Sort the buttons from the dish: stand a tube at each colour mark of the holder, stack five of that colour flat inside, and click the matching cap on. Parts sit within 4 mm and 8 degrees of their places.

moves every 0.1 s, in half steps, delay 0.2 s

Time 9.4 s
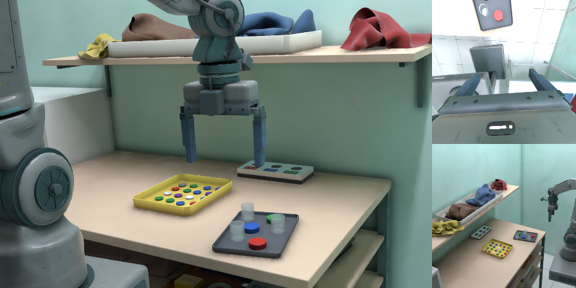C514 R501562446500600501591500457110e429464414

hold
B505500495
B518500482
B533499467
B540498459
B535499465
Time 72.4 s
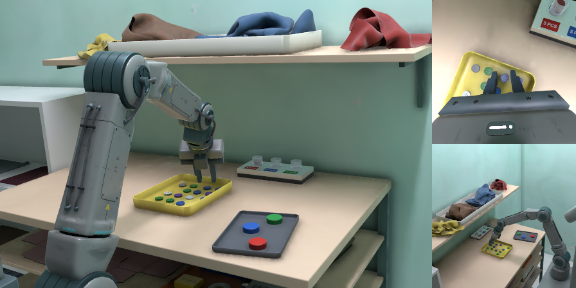C514 R490612577506587550599500488028e457528472

R500506500
hold
hold
hold
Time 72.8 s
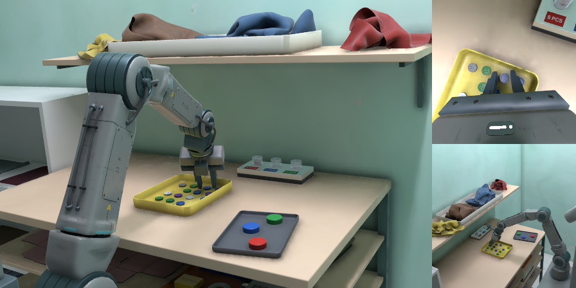C514 R490614577506586550599500487028e457529473

R500500500500500500492
hold
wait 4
R508470503
R517444507500504500500
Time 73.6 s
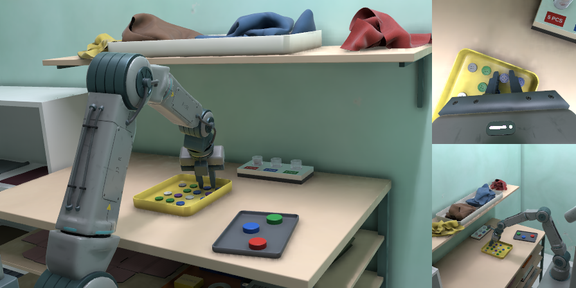C514 R490614577507586550599500487022e457529473

R540434517500510500500
R560448531500514500500
R580462540500518500500
R588474542500522500500
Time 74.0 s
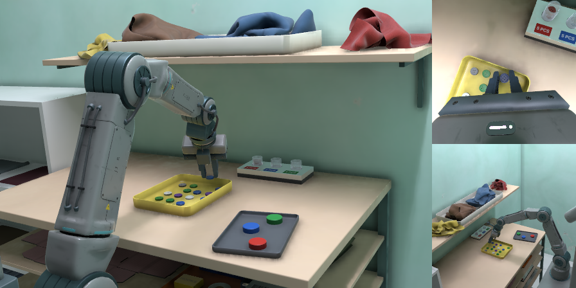C514 R496604579509587549599500483022e458530474

R590484544500524500500
R591492546500522500500
R592498544500522500500
R592502542500524500500
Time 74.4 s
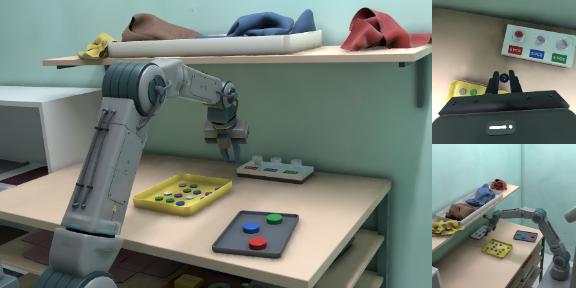C514 R513599588516587547595500469022e465537485

R592506544500524498500
R590510544502522498500
R575512535502518500500
R555512524502514500500
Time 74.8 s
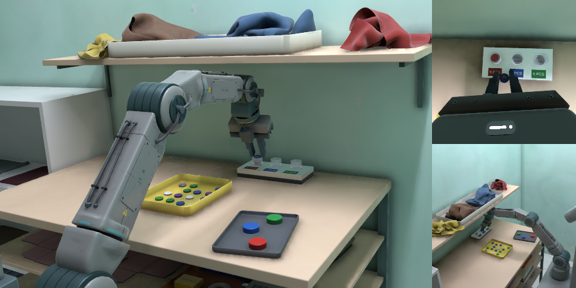C514 R532600596523587544589500454022e473552498

R528512513
R509512506500502498500
hold
hold
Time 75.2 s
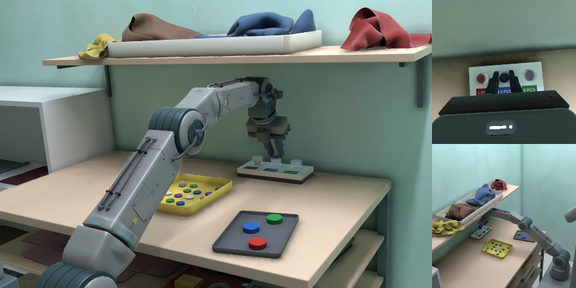C514 R541602601526587542585500447022e478560503

hold
R500500500500500500506
hold
hold
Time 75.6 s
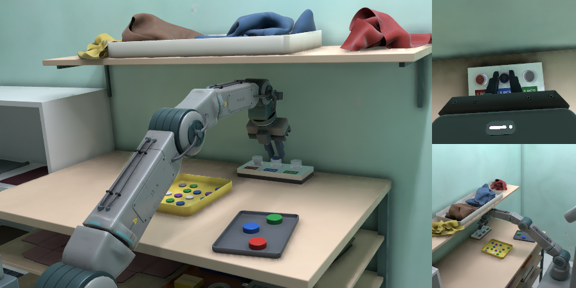C514 R541603601527587542585500447028e478560503

hold
hold
hold
R490480490500498500500
R475464479
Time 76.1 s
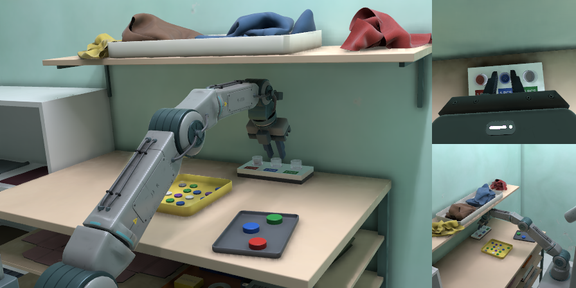C514 R541603601527587542585500447028e478560503

R450458463500494500500
R432472450500492500500
R419482439500490500500
R416490437500492500500
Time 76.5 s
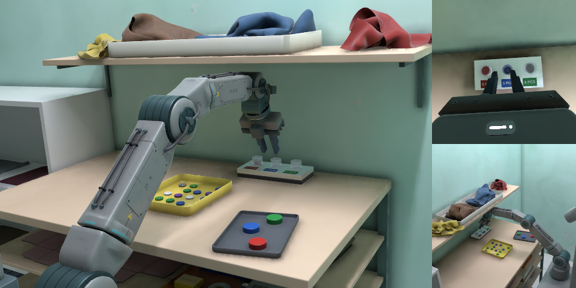C514 R533597594525587543587500450028e471548495

R414500436500490500500
R414506434498490500500
R414510434498490502500
R416514437498490502500
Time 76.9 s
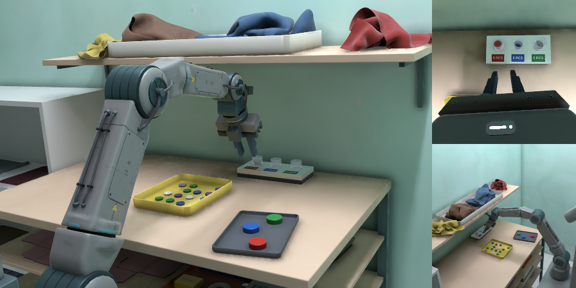C514 R515596581523586545590500456028e460533479

R416516437500490502500
R414516434500490500500
R414520434500492500500
R416522435498492500500
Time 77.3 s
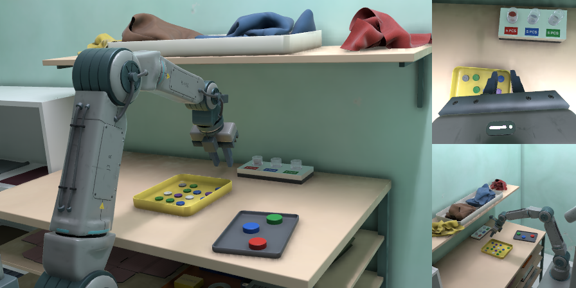C514 R498599568519586547593500462028e450525465

R416524437498490502500
R417524439498490502500
R432526448500492500500
R450526461500494500500
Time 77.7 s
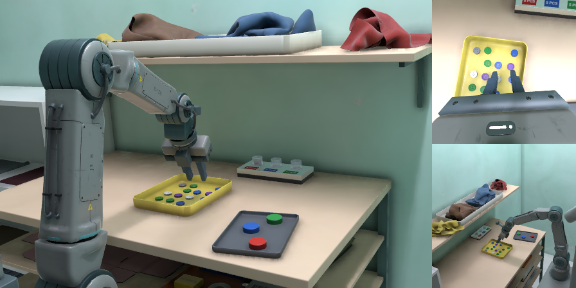C514 R481604556516587547595500468028e442521452

R473518479
hold
hold
hold
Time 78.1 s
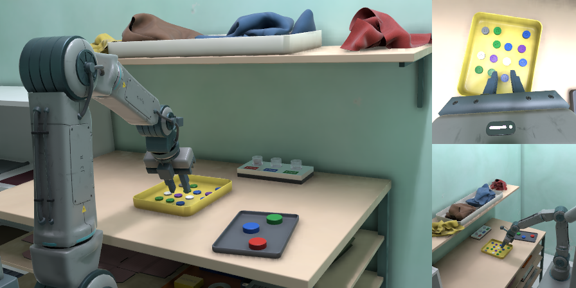C514 R474607550515586548596500471028e439520447

R502520500
R500538500
R500540500
R500522500
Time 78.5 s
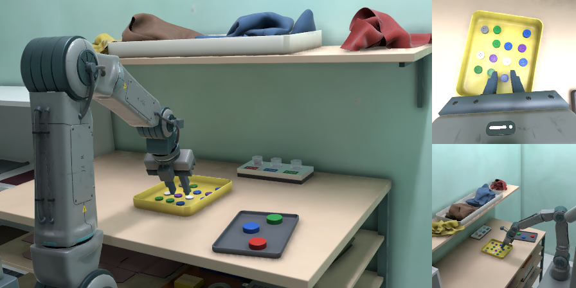C514 R474611550515587548596500471028e440520449

hold
hold
R500500500
hold
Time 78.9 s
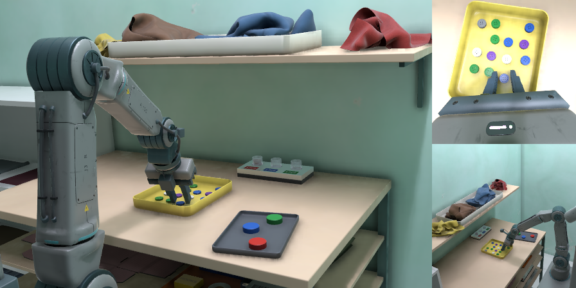C514 R474614550515587548596500471028e440520450

R500500500500500500492
hold
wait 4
R513474508
R527448521500502500500
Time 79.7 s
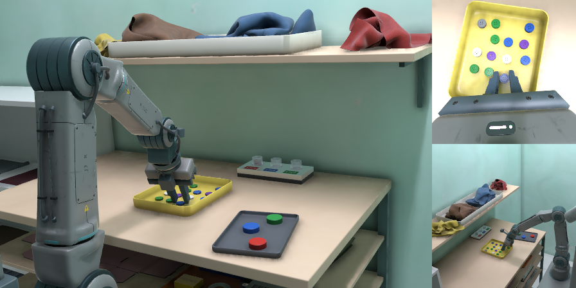C514 R474614550515587548596500471022e440520450

R548442537500506500500
R564454552500508500500
R579466560500510500500
R584472563500510500500
